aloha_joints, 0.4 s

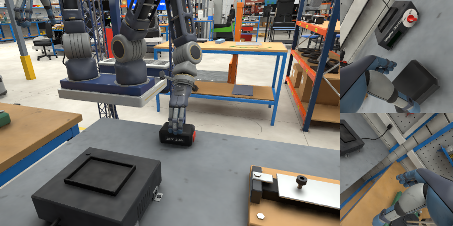R joints -35 -12 -1 118 -28 46 49, 538 34 363, 0 0 -100, 100 0 0, 81, tips 13 -10 103, 18 89 104, 3 90 105, -11 90 102. L joints 69 31 13 128 91 23 -142, 499 444 66, 0 0 -100, -100 -7 0, 81, tips 13 10 103, 18 -89 104, 3 -89 105, -11 -90 102. Torso joints 603. Camera 1099 637 386, -86 -31 -41, -33 95 -2
[1.210, 0.534, 0.222, 2.231, 1.585, 0.405, -2.472, 1.00, 0.013, 0.010, 0.103, 0.018, -0.089, 0.104, 0.003, -0.089, 0.105, -0.011, -0.090, 0.102, -0.618, -0.210, -0.019, 2.059, -0.495, 0.801, 0.856, 1.00, 0.013, -0.010, 0.103, 0.018, 0.089, 0.104, 0.003, 0.090, 0.105, -0.011, 0.090, 0.102, 0.603]

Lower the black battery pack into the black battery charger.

[1.225, 0.610, 0.241, 2.231, 1.746, 0.392, -2.663, 0.88, 0.013, 0.001, 0.104, 0.018, -0.080, 0.105, 0.003, -0.081, 0.105, -0.010, -0.081, 0.102, -0.618, -0.210, -0.019, 2.059, -0.496, 0.801, 0.856, 1.00, 0.013, -0.010, 0.103, 0.018, 0.089, 0.104, 0.003, 0.090, 0.105, -0.011, 0.090, 0.102, 0.603]
